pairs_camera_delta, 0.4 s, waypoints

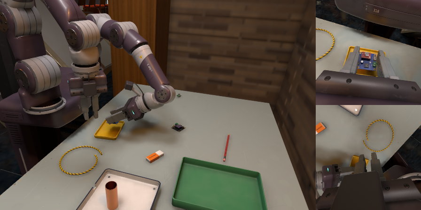R -196 25 637, -6 88 48, -91 15 -38, 16. L -172 44 822, -88 36 32, 14 -44 89, 41. Base. Camera 484, 4 -89 -45

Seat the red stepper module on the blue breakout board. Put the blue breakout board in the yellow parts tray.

R: position x=+0 y=+0 z=+0 rotation rx=-0.1 ry=+0.0 rz=+0.0 | L: position x=-15 y=+20 z=+13 rotation rx=-1.6 ry=+0.9 rz=+0.5 grip=-40 | base forward=+0 left=+0 turn_left=+0.0
